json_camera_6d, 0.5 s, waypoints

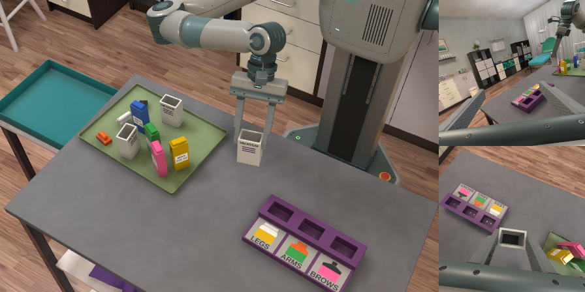R 78 -13 1303, -11 88 45, -97 -20 16, 58. L 571 99 1185, -95 28 -12, -29 -67 69, 128. Base. Camera 1243, -1 -62 -78
{"right": {"position": [0.078, -0.013, 1.303], "rotation": [-0.237, 0.420, -0.876, -0.965, -0.205, 0.163], "gripper": 0.058}, "left": {"position": [0.571, 0.099, 1.185], "rotation": [-0.112, -0.690, -0.715, -0.286, -0.667, 0.688], "gripper": 0.128}, "base": [0.000, 0.000, 0.000]}

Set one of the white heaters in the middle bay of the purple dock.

{"right": {"position": [0.231, 0.142, 1.279], "rotation": [-0.515, 0.318, -0.796, -0.823, -0.444, 0.355], "gripper": 0.052}, "left": {"position": [0.571, 0.099, 1.185], "rotation": [-0.111, -0.691, -0.714, -0.285, -0.666, 0.689], "gripper": 0.128}, "base": [0.000, 0.000, 0.000]}
